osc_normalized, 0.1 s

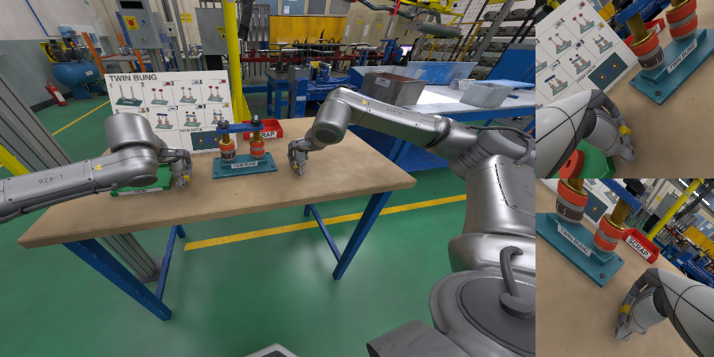R 586 -272 4, 0 0 -100, 100 1 0, 3, tips 17 37 122, 19 65 124, 7 48 68, -11 46 60. L 643 87 4, 0 0 -100, -95 31 0, 4, tips 17 -36 122, 19 -65 124, 7 -49 68, -11 -47 60. Base. Camera 136 -27 370, 74 -24 -63, -30 -95 0

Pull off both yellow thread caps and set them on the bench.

[0.000, 0.000, 0.000, 0.000, 0.000, 0.000, 1.00, 0.000, -0.010, 0.004, -0.001, 0.006, 0.003, 0.000, 0.000, 0.000, 0.000, 0.000, 0.000, 0.000, 0.000, 0.000, 0.000, 0.000, 0.000, 1.00, 0.000, 0.000, 0.000, -0.003, -0.012, 0.003, 0.000, 0.000, 0.000, 0.000, 0.000, 0.000, 0.000, 0.000, 0.000]
